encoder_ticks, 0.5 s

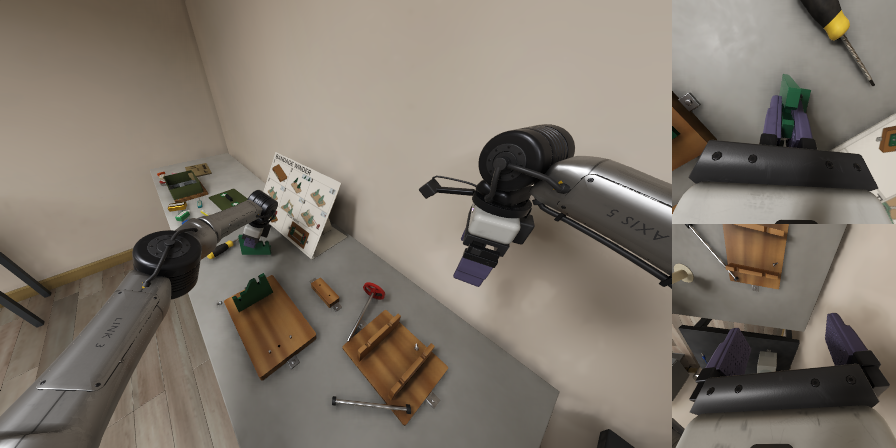R joints 113 12 -96 66 -69 97 -33, 592 -32 334, 1 1 -100, 100 -2 1, 94. L joints 91 41 -114 35 -93 87 113, 618 598 75, -20 37 -91, 88 48 0, 10. Torso joints 306. Base. Head 29 37. Camera 236 41 610, 70 38 -60, 48 -88 0
3338,2181,958,2804,1266,3156,1667,94,3079,2514,751,2444,986,3033,3337,10,306,0,0,2048,2374,2468

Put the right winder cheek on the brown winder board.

3340,2179,959,2801,1267,3158,1666,94,3169,2602,743,2742,1005,3009,3230,0,304,0,0,2048,2374,2468
